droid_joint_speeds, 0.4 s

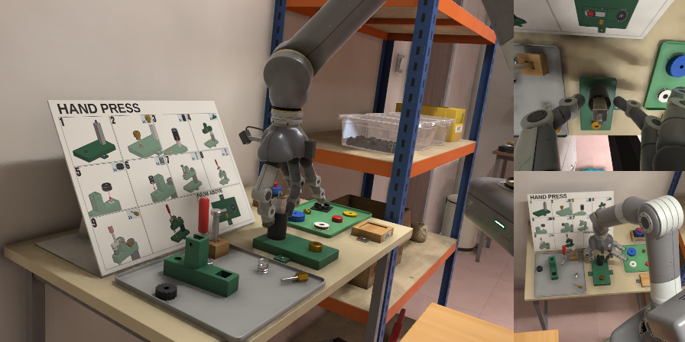R joints 13 23 5 118 -19 47 106, 512 -78 75, -2 -4 -100, -51 -86 5, 50, tips 0 -38 175, 30 121 160, 0 36 178, -30 120 161. Torso joints 705. Camera 508 816 343, 6 -98 -21, -99 -8 9

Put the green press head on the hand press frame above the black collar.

[0.00, -0.21, 0.00, -0.07, -0.03, 0.32, -0.15, 0.72, 0.000, 0.009, 0.000, 0.000, -0.001, 0.003, 0.000, -0.013, -0.001, 0.000, 0.000, 0.000, 0.000]
